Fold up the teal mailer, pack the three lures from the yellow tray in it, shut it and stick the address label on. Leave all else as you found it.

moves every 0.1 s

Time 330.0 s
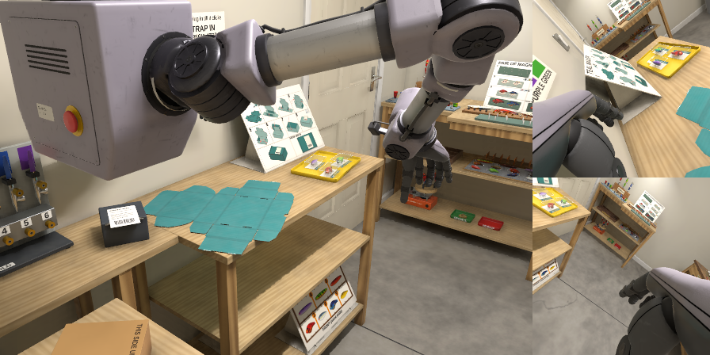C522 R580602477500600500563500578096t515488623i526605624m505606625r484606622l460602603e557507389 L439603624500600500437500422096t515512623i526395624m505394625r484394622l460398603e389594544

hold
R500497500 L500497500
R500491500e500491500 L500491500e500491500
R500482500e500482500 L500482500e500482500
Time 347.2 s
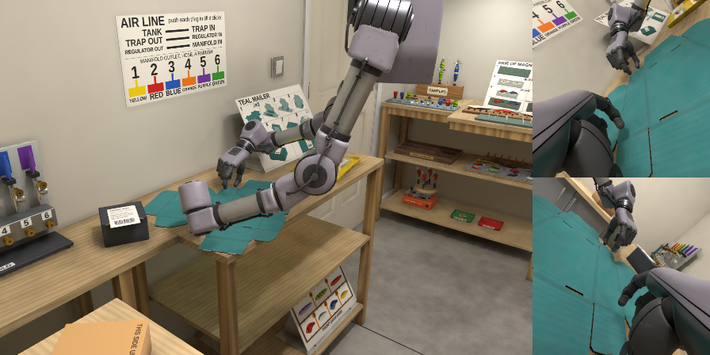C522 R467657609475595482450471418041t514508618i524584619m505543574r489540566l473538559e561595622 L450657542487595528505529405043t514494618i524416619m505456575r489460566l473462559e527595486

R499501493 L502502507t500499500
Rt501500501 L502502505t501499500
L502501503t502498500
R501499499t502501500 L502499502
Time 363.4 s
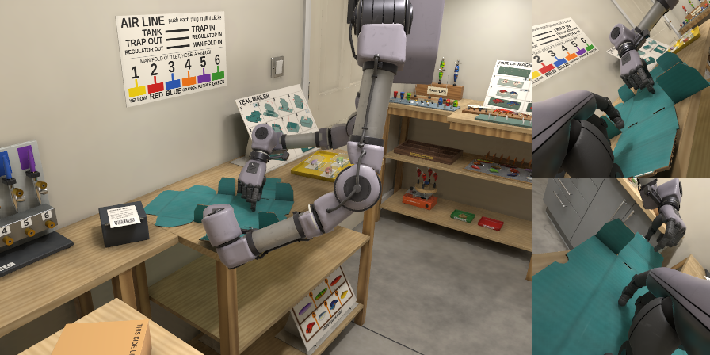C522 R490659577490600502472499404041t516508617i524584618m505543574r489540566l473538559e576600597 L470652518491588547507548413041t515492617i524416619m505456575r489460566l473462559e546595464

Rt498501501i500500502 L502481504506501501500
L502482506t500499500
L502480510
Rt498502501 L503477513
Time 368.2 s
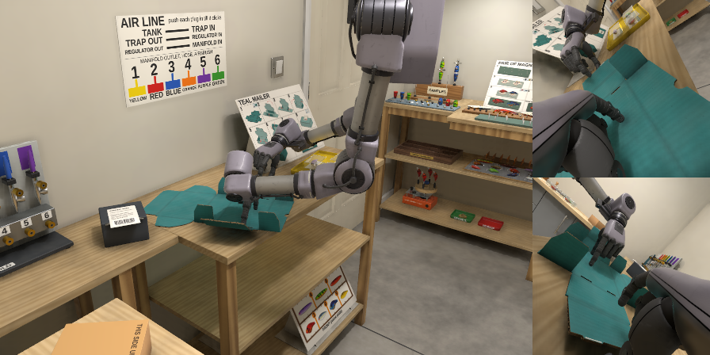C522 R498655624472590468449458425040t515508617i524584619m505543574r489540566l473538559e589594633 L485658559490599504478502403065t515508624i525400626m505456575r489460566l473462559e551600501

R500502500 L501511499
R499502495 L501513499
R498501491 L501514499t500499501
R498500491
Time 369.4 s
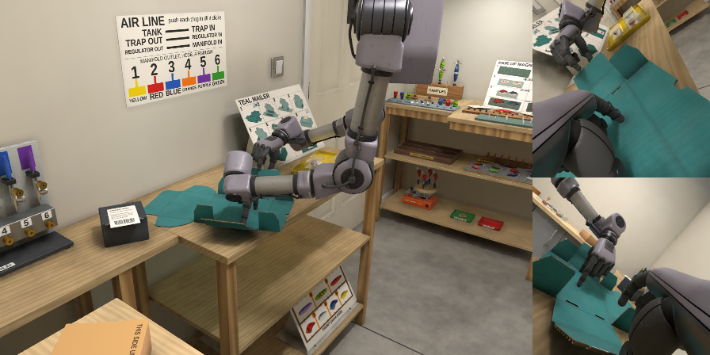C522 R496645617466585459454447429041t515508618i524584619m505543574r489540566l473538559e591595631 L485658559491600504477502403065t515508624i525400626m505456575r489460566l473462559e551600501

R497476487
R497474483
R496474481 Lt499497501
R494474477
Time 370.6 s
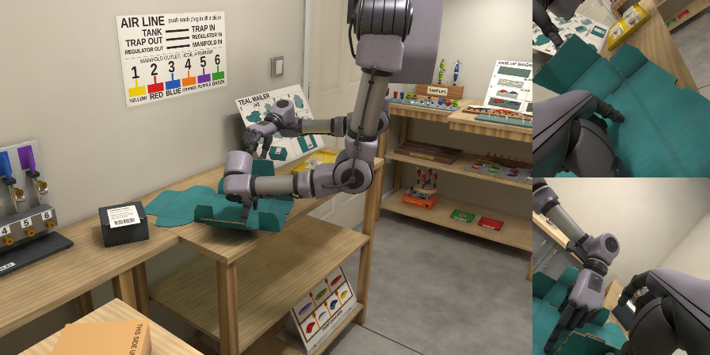C522 R489624591466585460454447429040t515509617i524584619m505543574r489540566l473538559e592599618 L485658559491599504478502403065t515508624i525400626m505456573r489460565l473462558e551600501

Rt501500501 Lt500492502i500507501m500500497l500500497
R501498501t501500500i500498498 Lm500500497r500500497
R502490502t500501500i500495493 Lt500492502i500508502l500499498
R505484503502499500500t500500499i500492491 Lt500490502i499510502m500500497r500499498
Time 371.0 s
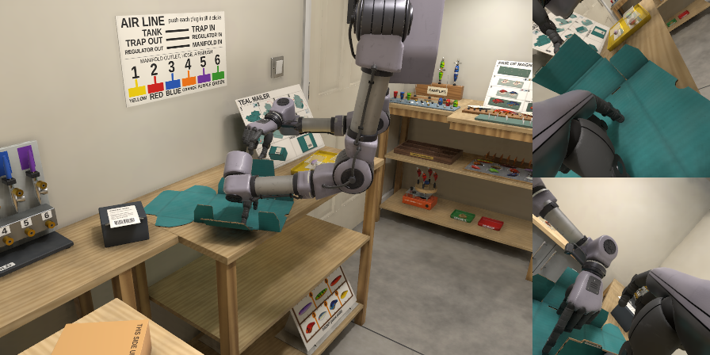C522 R490622591466585460454447429038t515509617i524580614m505543574r489540566l473538559e592599619 L485658559491599504478502403065t515508624i525400626m505456569r489460562l473462556e551600501

R517494501508499499500i499491494 Lt500489502i499511502m500500497r500499498l500499498
R529511498513499499500t500504500i500499502 Lt500487503i499512502m500500497r500500497l500500498
R534524494515499499500t501510496i500497499m500500498r500500498l500500499 Lt500485503i499514502m500500497r500499497l500499498
R533529494516499499500t500501498i500497498m500500501r500499500l500500501 Lt500487503i499512502m500500497l500499498
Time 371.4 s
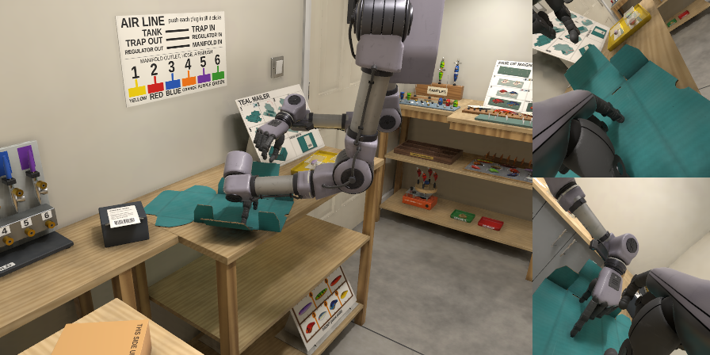C522 R501627590468592476454463419029t516515615i523574611m505543573r489540565l473538559e601597619 L485658559491600504478502403065t515508624i525400626m505456565r488459558l473461553e551600501

R533532494516499499500t500501494i500499497m500500501r500500501l500500501 Lt500489502i499511502r500499498l500499498
R531531495514499499500t500502494i500499499m500500501r500500501 Li499510502m500499498r500499498l500499498
R524529497509499499500t500505495i500499500 Lt500490502
R515523501504500500500i500498500 Lt500490502i499509502
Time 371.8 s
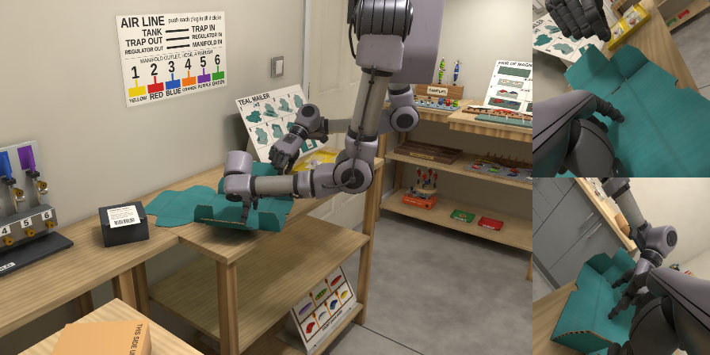C522 R512640589469595491455477414025t516517609i523572609m505543574r489540566l473538560e613595613 L485658559491600504478502402066t515508624i525400626m505455563r488457556l472460551e551600501

R507514502502500500500t500504499 Lt500492502i499508502
Rt500506499i500496499l500500499 Lt500493502i499507502m500500501
Rt501514497i499488496m500500497r500500497l500500497 Lr500500501l500501501
Rt500501500i500500501m500501500r500501500l500500499 Lt500490502i499510502
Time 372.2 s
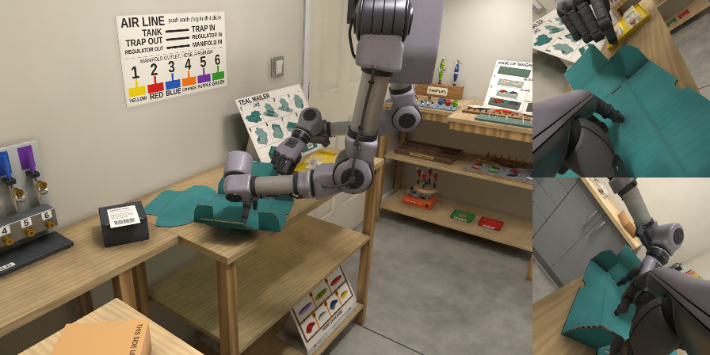C522 R514642589469595493455478414012t516527607i523564607m505544573r489540565l473538558e615595612 L485658559491599504478502402065t515508624i525400626m505455564r488457557l472460552e551600501

R500501500i500501502m500500501r500500501l500500501 Lt500484503i499516502m500500501
R500505500t499497501i500501502 Lt500476503i498523502
R500509500t500502501i500495500l500500501 Li498523502m500500499r500500499l500499499
R500510500t500504501 Lt501479503i499520502
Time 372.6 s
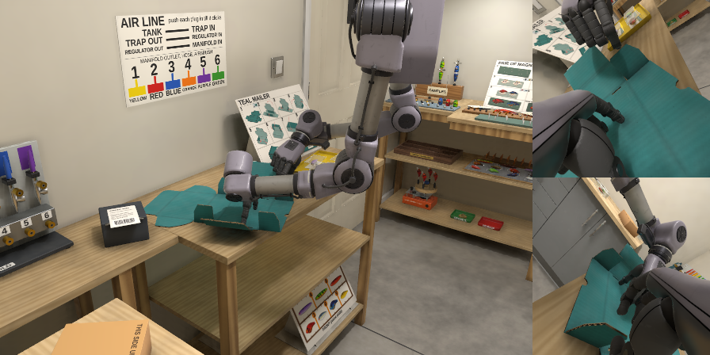C522 R513645589469595493455478414014t516525608i522564609m505543574r489540566l473538560e614595611 L485658560491599504478502402064t514506625i525401626m505455564r488457557l472460551e551600501

R500510500t500504500i500495500 Lt501483503i499517502
R500510500t500504500i500495500 Lt501486502i499514502
R501509500i500495500 Lt501489502i499512502
R501507500t500503500i500495500 Lt501491502i499510502
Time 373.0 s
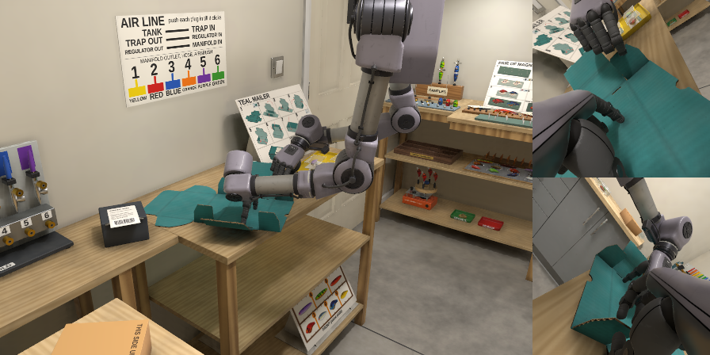C522 R513649589469595493455478414007t516529609i522559609m505543574r489540566l473538560e614595610 L485658560491600504478502402064t514507625i525401626m505455563r488457556l472460551e551600501

R501505500t500503500i500495500 Lt501492502i500508502
Rt500504500i500495500 Lt501494501i500506501
Rt500504500i500495500 Lm500500501r500500501l500501501
Rt500504500i500495500 Lt500491502i499510502
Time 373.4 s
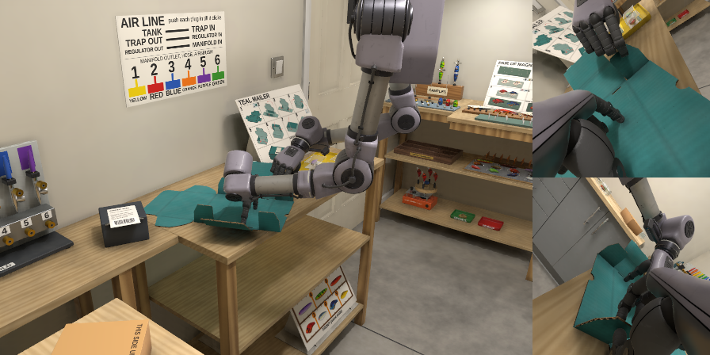C522 R513650589469595493455478414000t516533609i521552610m505543574r489540566l473538560e614595609 L485658560491599504478502403064t515507624i525400626m505455564r488457557l472460551e551600501

Rt500505500 Lt500492502i499509502
Rt500505500 Lt501494501i500506501
Rt500500499 Lt501494501i500507501m500500501r500501501
Rt501505497i500494496m500500498r500500498l500500499 Lt500491502i499509502r500501500
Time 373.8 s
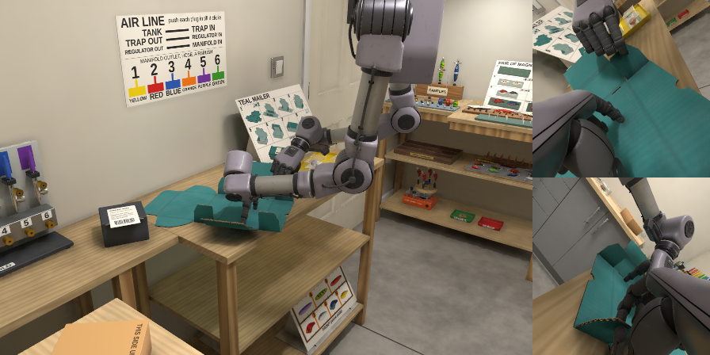C522 R513650589469595493455478414000t516536609i521551610m505543574r489540566l473538560e614595609 L485658560491599504478502403064t515507624i525400626m505455564r488458558l472461552e551600501

R500500500t501511493i499488491m500500497r500500497l500500497 Lt501492502i500507502m500500499
R498499501t502516491i499485489m500500497 Lt501495501i500506501m500501500
R495497502m500500497r500500497 Lt501494501i500507501m500501501r500500501l500500501
R492495503t503516492i499485489m500500497r500500497l500500498 Lt500490502i499511502m500500501
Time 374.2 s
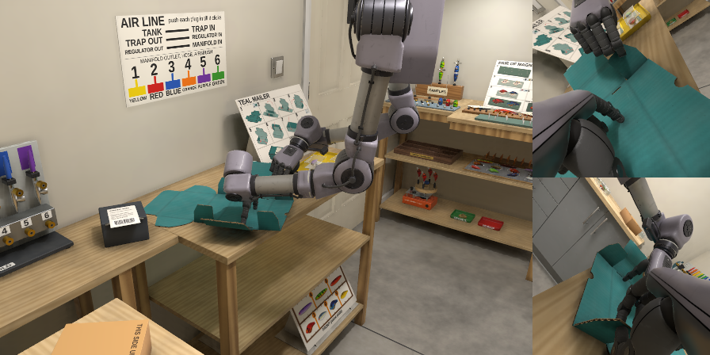C522 R512649590469595492454478414000t515537608i521549609m505544571r489540563l473538557e613596610 L485658560491599504478502402064t515507624i525400626m505456565r488458558l472461552e551600501

R489494503m500500497l500500498 Lt500491502i499509502m500499499r500499499l500499500
R487495504m500500497r500500497l500500498 Lt501493501i500507501
R486496504i499485488m500500497l500500498 Lt501495501i500506501m500500501r500500499
R485496504t503516491m500500497r500501497l500501498 Lt500495501r500501501l500501501
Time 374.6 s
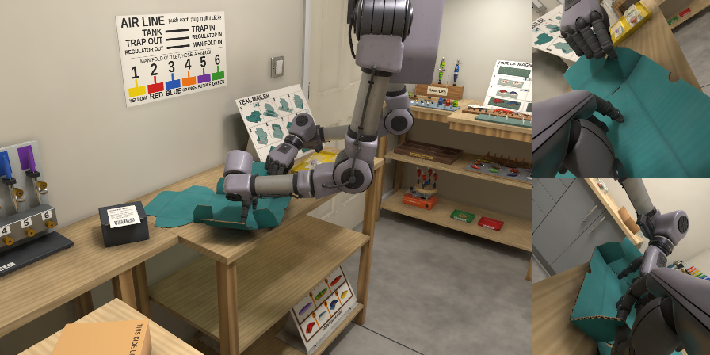C522 R507648591469595492455479414000t515537608i521549609m505544567r489540559l473538554e609597611 L484658560490599504479502402064t515507624i525400626m505455565r488458557l472460552e551600501

R485497504 Lt500496501i500504501m500501502r500501502
R484499504501500499500m500500497r500501498l500501498 Lt500497501i500503501m500501502r500501503l500501502
R485501504501501497500 Lm500501503r500501503l500501502
R485502504502501495500 Lt500498500i500502500m500500503r500501503l500501502
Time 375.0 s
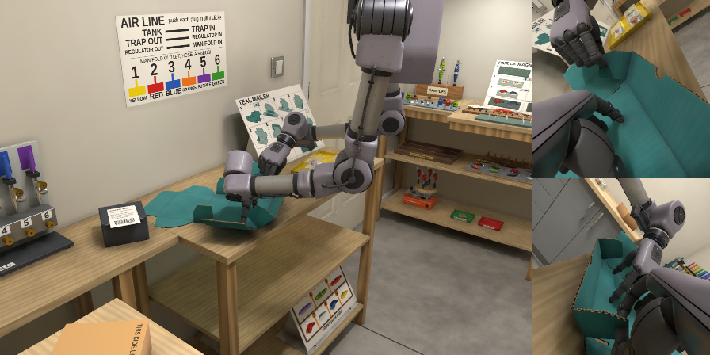C522 R502648592472596493453481414000t515537608i521549609m505544563r488541557l473539552e602598612 L484658560490599504479502402063t515506625i525400626m505457568r489459560l473461555e551600501

R485504503503501494500m500501499r500501499l500501499 Lt500497501i500503501m500500503l500501502
R485506503504501493500 Lt500495501i500506501m500500501l500500501
R487507504503502492500 Lt500496501i500504501m500500499r500499500
R488508504502503491500 Lm500500499
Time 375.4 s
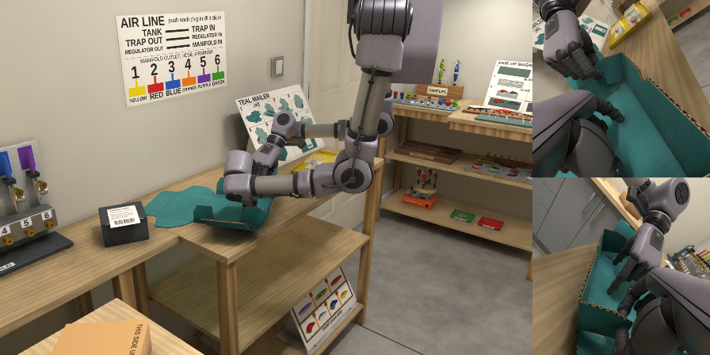C522 R497650594483599498450489414000t514537608i521549609m505545563r488542556l472540551e593600612 L484658560490599504479502402064t515507625i525400626m505456569r489459561l473462556e551600501

R488509504500505491500 Lt500498501i500503501
R489510504498507490500 Lm500500501r500500501
R491510503498507490500 Lt500499500i500502500m500500502r500501501l500500501
R493509502498505490500 Lt500495501i500506501m500500501
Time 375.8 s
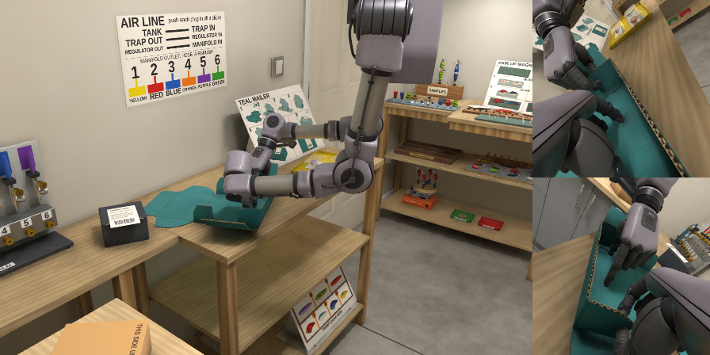C522 R493653595497600496442495419000t514537608i521549609m505545563r488542556l472540551e585600612 L484658560490599504479502402064t515507625i525400626m505456570r489459562l473462556e551600501

R495507502498502491500 Lt500493501i500507501m500500499r500500498l500500499
Lt500494501i500506501m500500497l500500498
Lt500496501i500504501
Lt500497501m500500499
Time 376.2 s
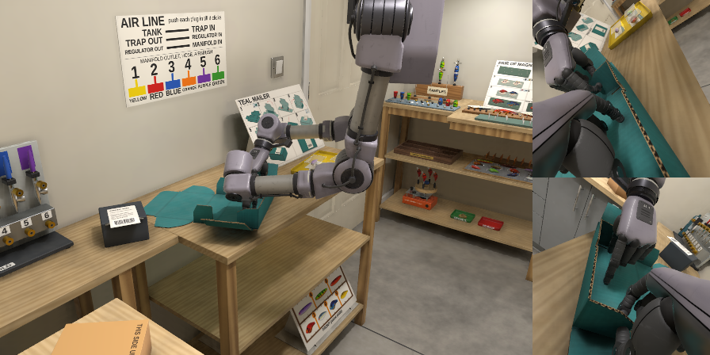C522 R492654595504600494441497420000t514537608i521549609m505545563r488542556l472540551e581600613 L484658560490599504479502402064t515507624i525400625m505456567r488459560l473462555e551600501

Li500503501m500500501r500500501l500500501
Rt504512494i499488492r500501500 Lt500498501i500502501m500500503r500500502
Rt502504498i500496497r500501500 Lt500499500l500500502
R500500500t500499500i500501500r500499500 Lt500498500m500500502r500501502
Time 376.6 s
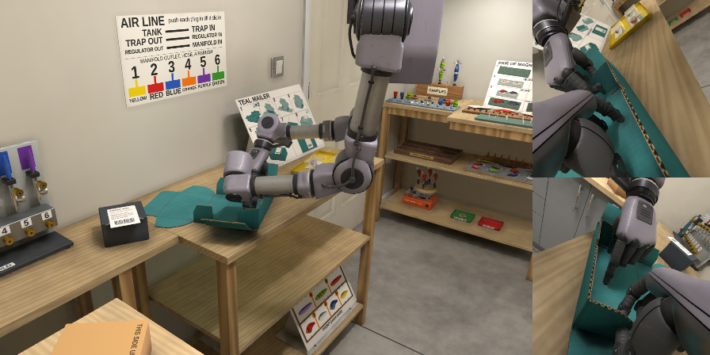C522 R492654595503600494441497420000t514536608i521549609m505545563r488543556l472540551e581600613 L484658560490599504479502402063t515506625i525400626m505456570r489459562l473462556e551600501

R501497500r500499500 Lt500495501i500506501r500500501
R502493500 L504514497t500492502i500509502m500500498r500500498l500500498
R503488500t500499500i500501500 Lt500491502i499510502m500500497
R501482500t500497500i500504500m500500501r500500501l500500501 Lt500491502m500500497r500500497
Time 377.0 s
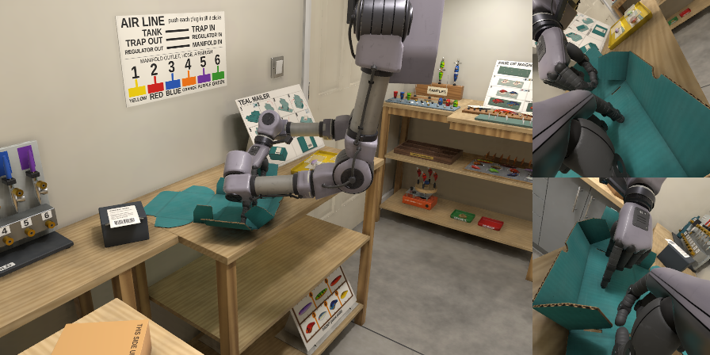C522 R493650595503600494441497420000t514535608i521550609m505545563r488542556l472540551e581600613 L484658560490599504479502402064t515507625i525400626m505456568r489459561l473462555e551600501

R493476502500496500500t501493500i501510500m500499505r500499505l500499504 Lm500500497r500499497l500499498
R483472504501491500500t501490501i501513500m500498507r500498506l501498505 Lm500500497l500499498
R472479507502484501500t501489502i501513501m500499507r500498506l500498506
R466490508503480502500t501490500i501512500m500500506r500499505 Lt500492502i499508502m500499498r500499498l500499498
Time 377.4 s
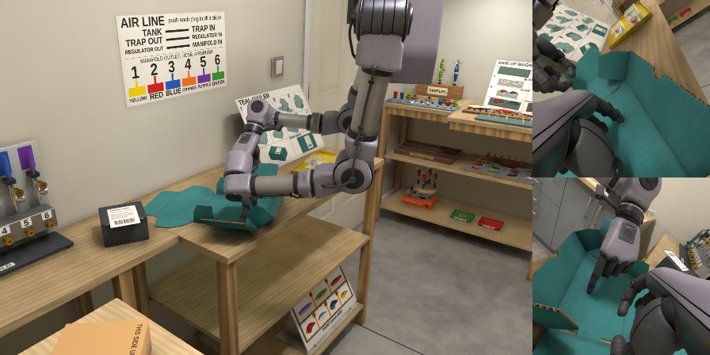C522 R484641597502600497455498411015t515524609i523565610m505543570r489540563l473537557e572599615 L484658560490599504479502402064t515507625i525400626m505456565r488458558l472461553e551600501

R461496509503479502500i501508500m500501504l500500503 Lt500493501r500499499
R461499509502482502500 Li499507501
R466503508501488502500t500500499m500500502r500500501 Lt500490502i499511502
R475506506t500502500m500500501 Lt500487502i499513502
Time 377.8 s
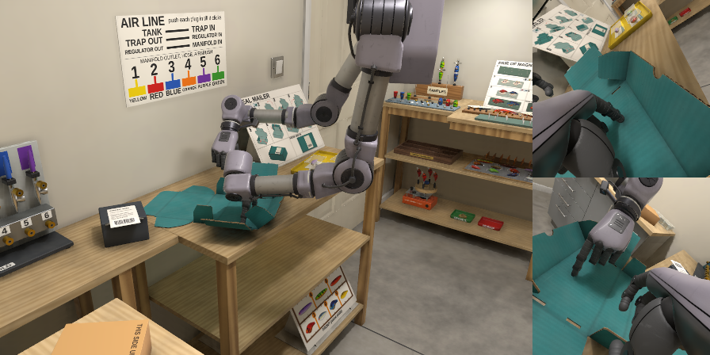C522 R468641601500600500476500403022t516520608i523571609m505543574r489540565l473538559e550592617 L484658560490599504479502402064t515507624i525400626m505455564r488457557l472460551e551600501

R488506503 Lt500490502i499511502m500500499r500500499
R496502501501500500500 Lt500492502i499508502
Lt500494501i499507501m500500501r500501500
Lt500495501i499505501r500501502l500501501
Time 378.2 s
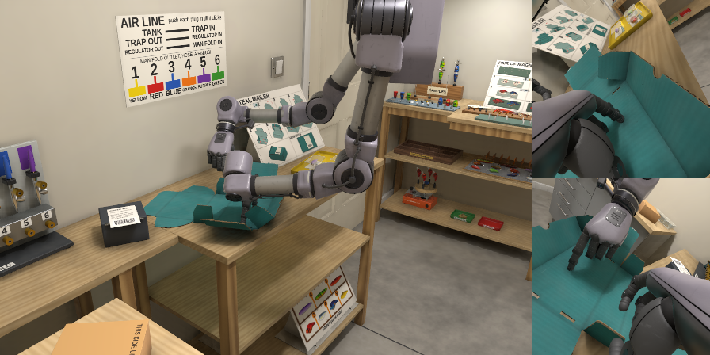C522 R466642602500600500476500403021t516522608i523571609m505544574r489540566l473538559e546590618 L484658560490599504479502402064t515507625i525400626m505455564r488458557l472460551e551600501

Lt500492501i499508501m500500502
Lt500492502r500500501
R502501500 Lt500494501i499506501
R502502500 Lt500496501i500505501m500500501r500500501l500500501
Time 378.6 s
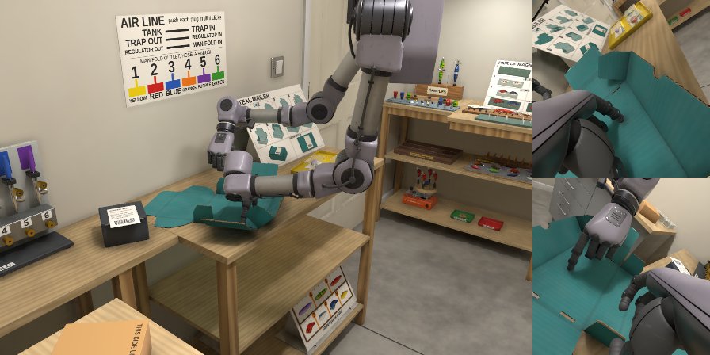C522 R466642602500600500476500403021t516522608i523571609m505544574r489540566l473538559e546590618 L484658560490599504479502402065t515507624i525400625m505455565r488458558l472461552e551600501

Lt500497501i500504501m500501502r500501502l500500502
Li500503501m500501503r500501503l500501503
Lt500498501m500501503r500501503
Li500502501m500500503l500501502
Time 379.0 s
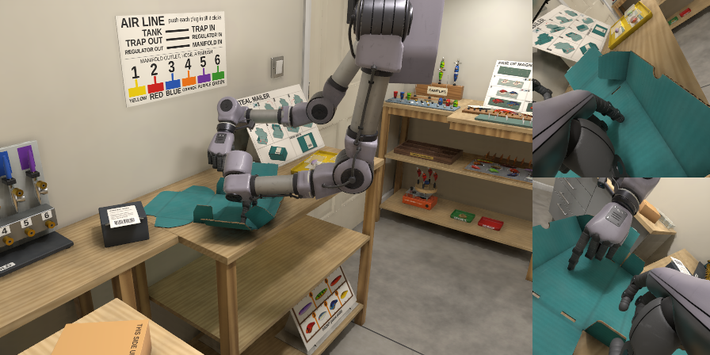C522 R466642602500600500476500403021t516522608i523571609m505544574r489540566l473538559e546590618 L484658560490599504479502402064t515507625i525400626m505457569r489459561l473462555e551600501

R501504500t500503500i500497500 Lt500497501i500504501
R499509499500499500500t500504500i500495500 Lt500495501i499506501m500499500
R498513498500498500500t500504500 Lt500492502i499509502m500500498r500499498l500499498
R498514499i500495500 Lm500500497r500500497
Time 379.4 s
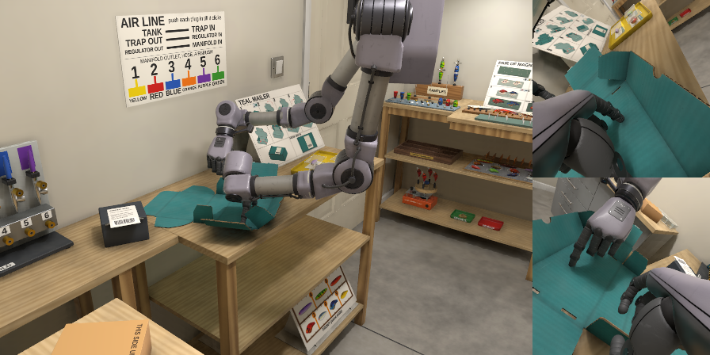C522 R465646601500600500477500403015t516525608i523567609m505544574r489540566l473538559e545589617 L484658560490599504479502402063t515506625i525400626m505456569r488459561l473461555e551600501

R500513500t500502500i500495500 Lm500500497r500500497
R501511500i500495500 Lm500500497r500499497l500499498
R501509500t500502500i500495500 Lt500490502i499511502m500500497
R501507500t500503500i500495500 Lt500489502i499512502r500499498l500499498
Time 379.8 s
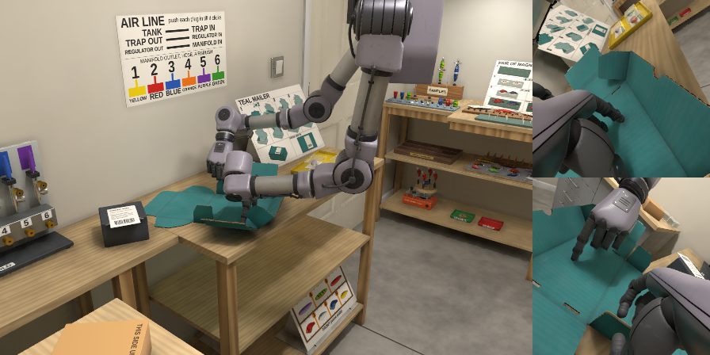C522 R465650601500600500478500403009t516528608i522560609m505544574r489540566l473538559e544589617 L484658560490599504479502402064t515507625i525400626m505456565r488458557l472460553e551600501

R501504500t500504500i500495500 Lm500499498r500499499l500499498
R501502500t500504500i500495500 Lr500499499
Rt500504500i500495500 Lt500489502i499511502m500499499
Rt500504500i500495500 Lt500490502i499510502
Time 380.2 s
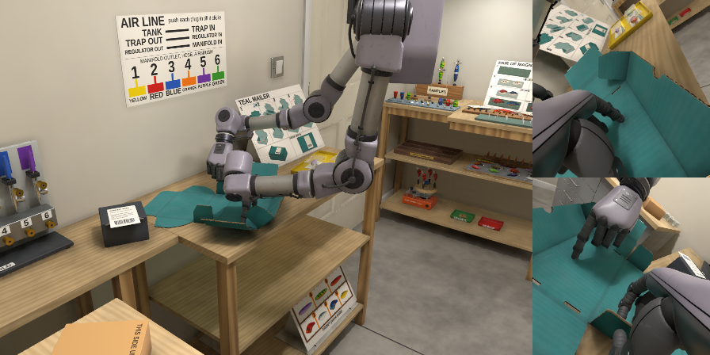C522 R465651601500600500477500403001t516532608i521554609m505544574r489540566l473538559e543589617 L484658560490599504479502402064t515507625i525400626m505455563r488457556l472460551e551600501

Rt500504500i500495500 Lt500491502i499509502
Rt500504500 Lt500492502i499508502
Rt500504500 Lt500493501m500500501
Rt500503498i500497498 Lt500491502i499510502l500501501
R503500500t501510494i499490493m500500497r500501498l500500498 Lt500487502i499513502
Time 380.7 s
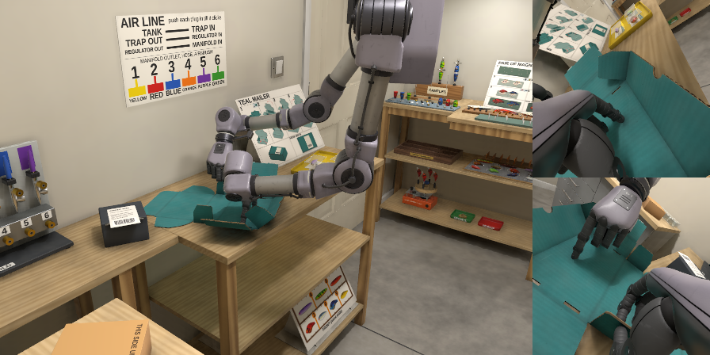C522 R465651601500600500477500403000t516536609i521551610m505544574r489540566l473538559e543589617 L484658560490599504479502402064t515507625i525400626m505455564r488457556l472460551e551600501

R505499499t503517490i499484487r500500497 Li499514502m500500499
R508497499t503518490i499482486m500500497r500500497l500500497 Ll500499499
R511497499t503518490i499481486m500500497r500500497 Lt500488502i499513502
R514497498i499481485m500500497r500500497l500500498 Lt500490502i499511502
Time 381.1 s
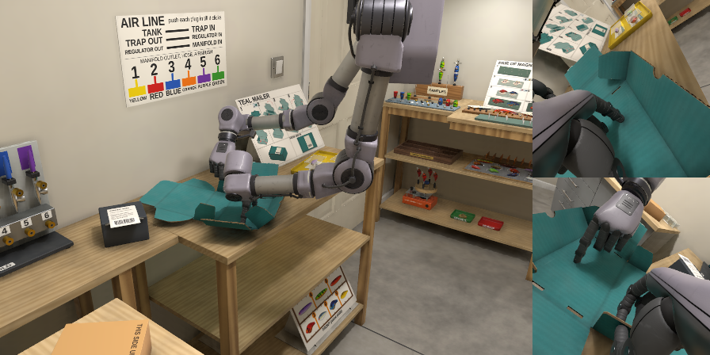C522 R467650601499600500477500403000t516537608i521551611m505544570r489540562l473538556e546590617 L484658560490599504479502402065t514507624i525400626m505455563r488457556l472459551e551600501

R515498497m500500497r500500497l500500498 Lt501492502i500509502
R516499497500500500500i499481484m500500497r500501497l500500498 Lt501494501i500507501m500500501l500501501
R516500497500500501500 Lt501495501i499506501m500501502r500501502l500501502
R517502497501499505500m500500497r500501498l500501498 Li500507501m500501503
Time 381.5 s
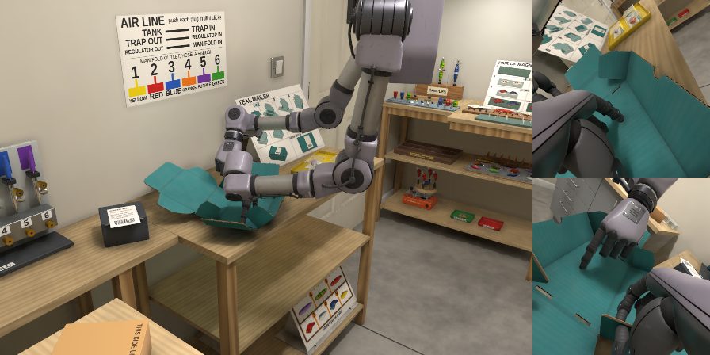C522 R472649600497600501476500403000t515537608i521551611m505544566r488541558l473538554e553593616 L485658560490599504478501402065t514507624i525399625m505456564r488458557l472460552e551600501

R517504496503499511500 Lt501495501i500506501r500501502l500501502
R518505494504500514500i499481483m500500497r500501498l500501498 Lt501496501i500505501m500500502r500501502
R518507493504501515500 Lt501497501i500504501m500500503r500501502l500501502
R517509491503501516500 Lt501498501i500503501r500501503l500501502
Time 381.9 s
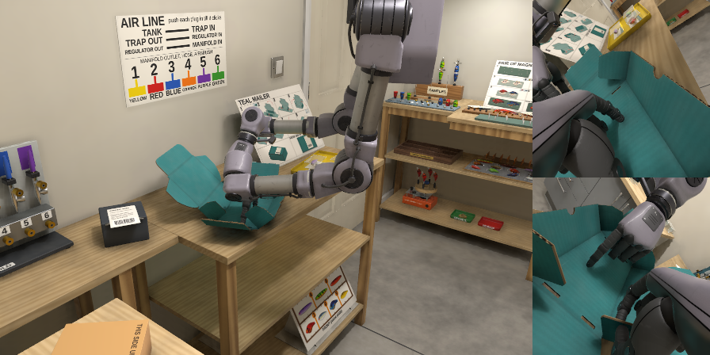C522 R476649598475597506475500403000t515537607i521550610m505544563r488542556l473539552e567598613 L485658560491599504478502403064t515507624i525400625m505456568r488459560l473461554e551600501

R516510490502502516500m500501499r500501499l500501499 Lm500501503l500501502
R515512490502503515500 Li500502501m500500503r500500503l500500502
R514514491502502515500 Lr500500502l500500502
R513515492502501512500 Lt501497501i500504501m500500501l500500501
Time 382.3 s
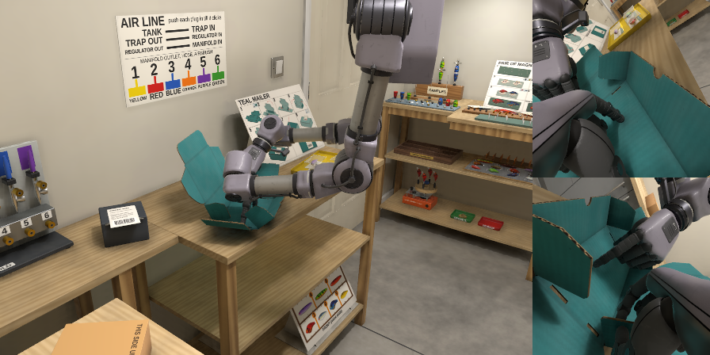C522 R480652595454588511471497404000t515536607i521550610m505546561r488543556l472540551e583601608 L484658560491599504478502403064t515507625i525400626m505456571r489459563l473462557e551600501

R512516494 Lt500494501i499506501m500500499r500500499l500500499
R509516496 Lt500492502i499509502m500500497r500500497l500500498
R507515497500499499500 Ll500500498
R505513497t504520490i499483485 Lt501493501i500507501m500500497r500500497l500500498
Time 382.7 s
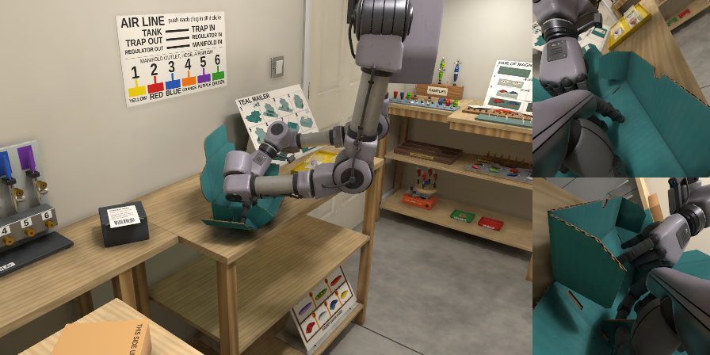C522 R483655594451586512470496405000t514535607i521549610m505546560r488543556l472540551e588601605 L485658560490599504478502402064t514507625i525400626m505456568r489459560l473462555e551600501

R504513497 Lt501492501i500508501m500500497r500499498l500499498
R503512497500499499500 Lt501490502i499510502m500500497r500499498l500499498
Lt501491502i499508502m500500497r500499498l500499498
Lt501493502i500506502m500499499
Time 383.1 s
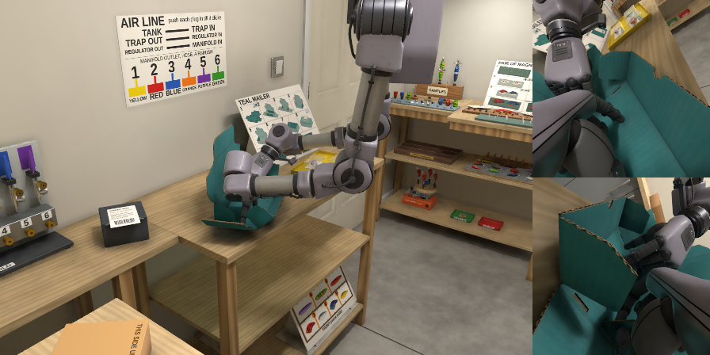C522 R484656594450586512470497405000t513535608i521549610m505546559r488543556l472540551e589601605 L485658560490599504478502402064t514508624i525400626m505456564r488458558l472461552e551600501

Lt501495501i500505501m500500501r500500501l500500501
Lt501496501i500504501m500500503
L502512497t501483502i499516501r500501503l500501502
L502508498499500500500t502466502i498533501r500500501
L501505498t503449497i496550495m500500499r500500499l500500499
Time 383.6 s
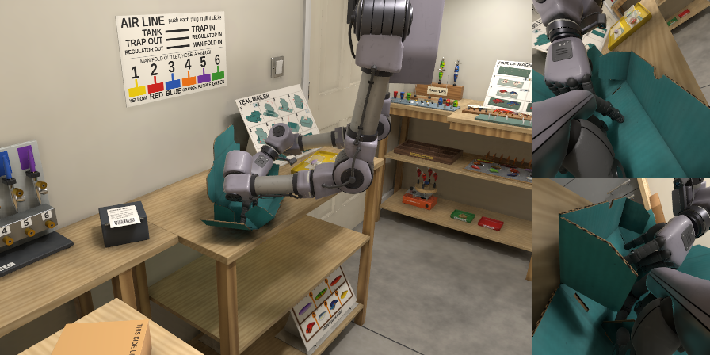C522 R484656594450586512470497405000t513535608i521549610m505546559r488543556l472540551e589601605 L485658560491599504478502402060t514504625i525404626m505456567r488459560l473462554e551600501

L501502499t503450496i496548494m500500497r500499498
L501497497t504464492i497533491r500499497l500499498
L501485497501500500500t504478489i499512492m500499498l500499498
L499470493t502491493i500505495m500499498
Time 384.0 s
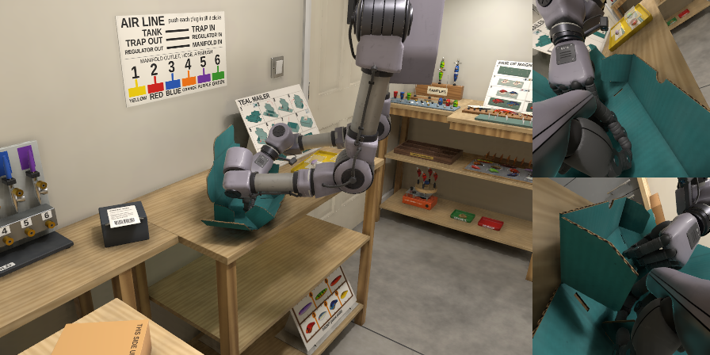C522 R484656594450586512470497405000t513535608i521549610m505546559r488543556l472540551e589601605 L484654559490599504478501402000t516458621i521449620m505456564r488457557l472461552e551600501

L499470492t499538503i503462504m500500501r500501501l500500501
L499483496499500500500t499535500i503466501m500501511r500503510l501502508
Lt499527494i502475495
Lt500503486i500499487r500501507
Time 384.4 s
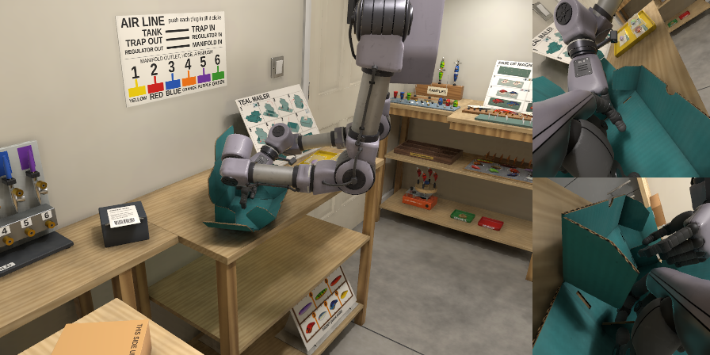C522 R484656594450586512471497404000t513536608i521548609m505546559r488543556l472540551e589601605 L484646558490599503478501402037t515489620i524418620m505457572r489460564l473462558e552600500

R500500499500500500500 L500500499t501493488i500507489m500500502
Lt500491493i499509494
Lt500492499i499508498m500500499r500500499l500500499
Lt501480494i498519492m500500497r500500497l500500498
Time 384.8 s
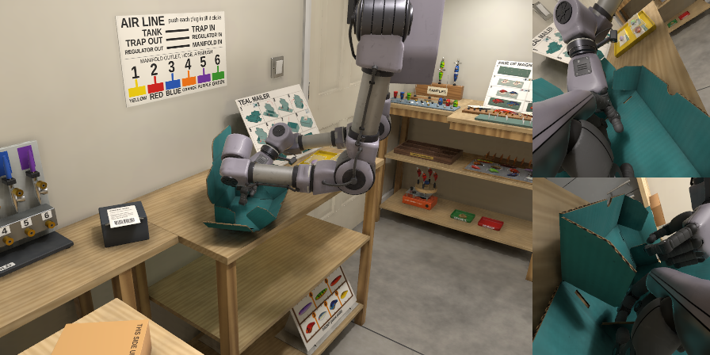C522 R484656594450586512470497405000t513536608i521548609m505546560r488543556l472540551e589601605 L484646557490599503478501402023t515480609i523428610m505456574r489460566l473462559e552600500

Lt503472489i498525486l500500497
L500498499t500503500i501496501m500500501r500500501l500500501
L500491498
L501484493501498501500
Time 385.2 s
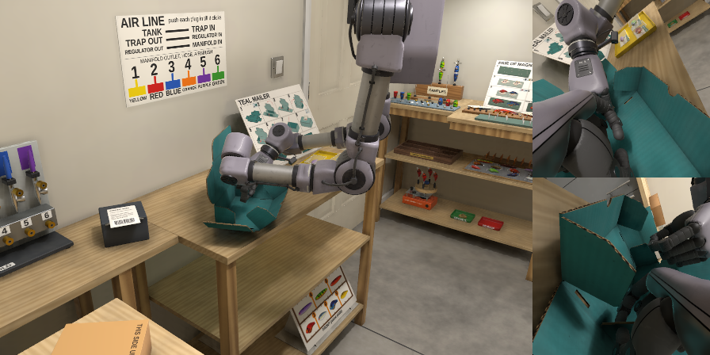C522 R484656594450586512471496405000t513536608i521548609m505546560r488543556l472540551e589601605 L484644557490599503478501402011t516471607i523435608m505456573r489460565l473462559e552600500

L503479482505494503500
L507479471510490505500
L509486464514488507500
L511496465514487507500
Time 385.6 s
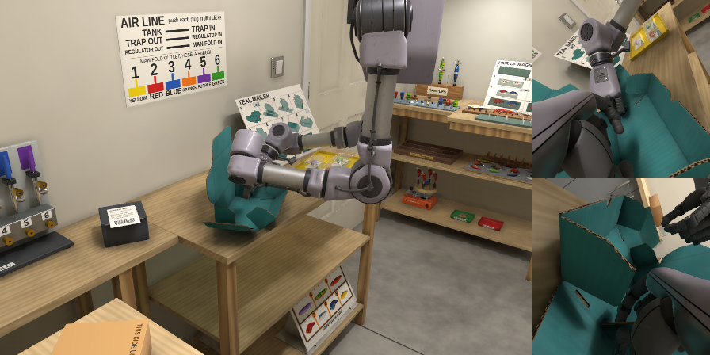C522 R484656594450586512471496404000t513536608i521548609m505546560r488543556l472540551e589601605 L486636547482597514490512401021t516478608i523429609m505456574r489460566l473462559e560601484

L510509473510491505500
L507516484505495503500
L503512493
hold
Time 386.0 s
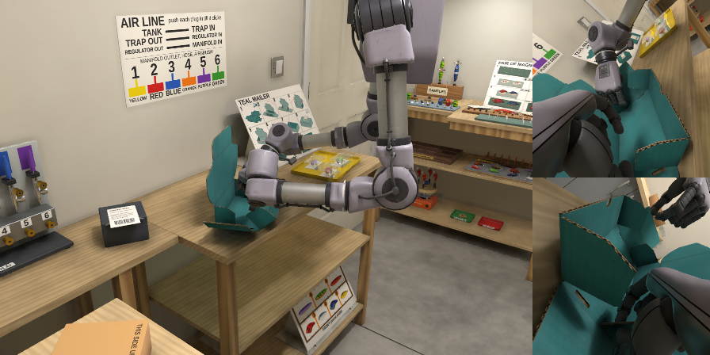C522 R484656594450586512471496404000t513536608i521548609m505546560r488543556l472540551e589601605 L489640539476595521498522402021t516478608i523429609m505456574r489460566l473462559e568598473

hold
L502505497500498500500t500499500
L504509494t500496500i500504500
L505512495500498500500t500495500
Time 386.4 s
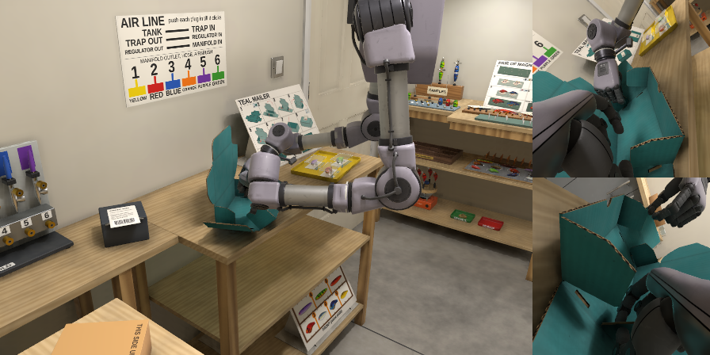C522 R484656594450586512471496404000t513536608i521548609m505546560r488543556l472540551e589601605 L489642538476595521500522402019t516477608i523430609m505456574r489460566l473462559e570598472

L502511497i500504500
L501510499i500504500
L500508500i500504500
L500507500t500499500i500504500
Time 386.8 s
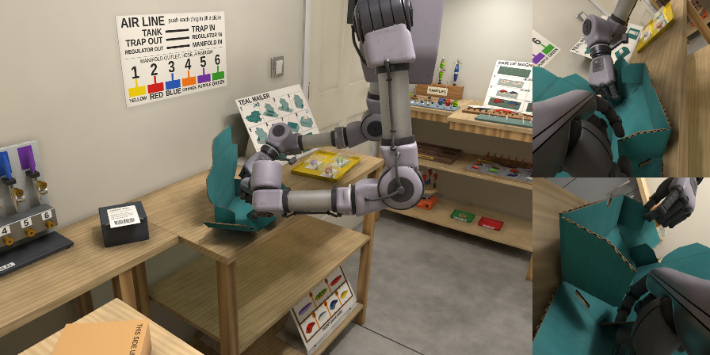C522 R484656594450586512471496404000t513536608i521548609m505546560r488543556l472540551e589601605 L490646537476595521501522402012t516473608i522435609m505456574r489460566l473462559e571598473

L500506500t500498500i500504500
Lt500497500i500504500
Lt500496500i500504500
Lt500496500i500504500
